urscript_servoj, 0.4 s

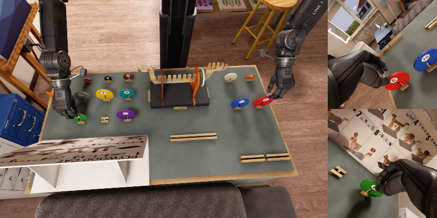R joints 62 46 -98 48 106 -13 -14, 640 -412 89, 12 1 -99, 99 9 12, 7, tips 13 29 104, 20 49 105, 6 48 106, -9 34 56, -18 33 50. L joints 78 63 -121 95 14 -31 94, 539 361 118, 12 1 -99, -99 -8 -12, 15, tips 13 -25 105, 20 -53 105, 6 -53 105, -8 -33 55, -18 -33 50. Torso joints 912. Base. Camera 931 -64 710, -46 0 -89, -3 100 1
servoj([1.0900, 0.8102, -1.7041, 0.8365, 1.8456, -0.2225, -0.2410]) # right
rq_move(234) # right
set_thumb([0.013, 0.029, 0.104]) # right
set_index([0.020, 0.049, 0.105]) # right
set_middle([0.006, 0.048, 0.106]) # right
set_ring([-0.009, 0.034, 0.056]) # right
set_little([-0.018, 0.033, 0.050]) # right
servoj([1.3676, 1.0984, -2.1065, 1.6505, 0.2453, -0.5393, 1.6467]) # left
rq_move(208) # left
set_thumb([0.013, -0.025, 0.105]) # left
set_index([0.020, -0.053, 0.105]) # left
set_middle([0.006, -0.053, 0.105]) # left
set_ring([-0.008, -0.033, 0.055]) # left
set_little([-0.018, -0.033, 0.050]) # left
set_torso([0.912])
set_base([0.000, 0.000, 0.0000])

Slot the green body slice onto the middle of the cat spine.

servoj([1.0503, 0.7871, -1.6436, 0.7896, 1.8840, -0.2349, -0.3204]) # right
rq_move(255) # right
set_thumb([0.013, 0.034, 0.104]) # right
set_index([0.020, 0.046, 0.105]) # right
set_middle([0.005, 0.043, 0.104]) # right
set_ring([-0.009, 0.034, 0.055]) # right
rq_move(206) # left
set_ring([-0.009, -0.033, 0.054]) # left
set_little([-0.018, -0.033, 0.049]) # left
set_base([0.000, 0.000, 0.0003])
